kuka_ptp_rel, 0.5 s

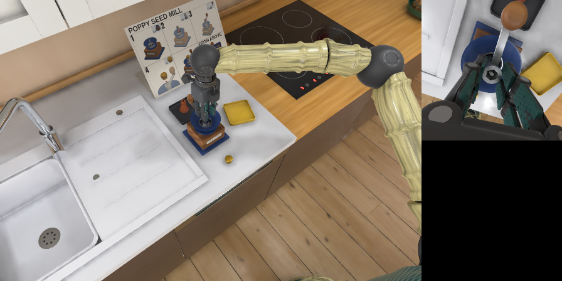R joints 118 35 68 80 112 88 48, 862 -203 157, 3 -1 -100, -12 -99 1, 26. Torso joints 531. Camera 469 263 908, 34 -43 -84, -78 -62 0

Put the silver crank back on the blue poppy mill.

PTP_REL {A1 0.02, A2 -0.08, A3 -0.01, A4 0.12, A5 0.01, A6 -0.07, A7 0.17}
GRIP(0.4)
